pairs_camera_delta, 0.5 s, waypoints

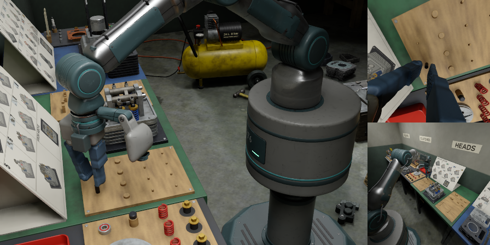R -191 123 971, 4 86 51, 93 16 -34, 17. Base. Camera 635, -4 -86 -51

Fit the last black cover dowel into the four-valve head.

position x=-1 y=+19 z=+12 | base forward=+0 left=+0 turn_left=+0.0
